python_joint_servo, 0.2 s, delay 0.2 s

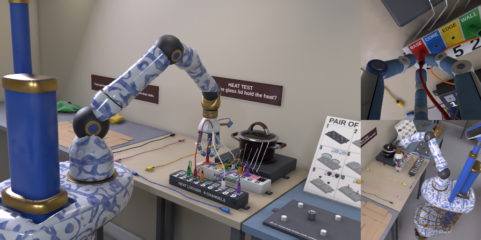R joints 42 42 29 92 -24 53 156, 536 -183 83, 1 0 -100, -94 -34 -1, 17, tips 0 -16 147, 14 8 147, -14 8 147. Torso joints 562. Base. Camera -822 -814 590, 84 48 -24, 50 -87 4
arm.servo_j([0.726, 0.727, 0.514, 1.599, -0.416, 0.920, 2.724])
arm.gripper.move(0.017)
arm.move_thumb(0.000, -0.016, 0.147)
arm.move_index(0.014, 0.008, 0.147)
arm.move_middle(-0.014, 0.008, 0.147)
torso.move(0.562)
base.move(0.000, 0.000, 0.000)

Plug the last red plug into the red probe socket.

arm.gripper.move(0.000)
arm.move_thumb(0.000, -0.002, 0.144)
arm.move_index(-0.002, 0.001, 0.141)
arm.move_middle(0.001, -0.001, 0.142)
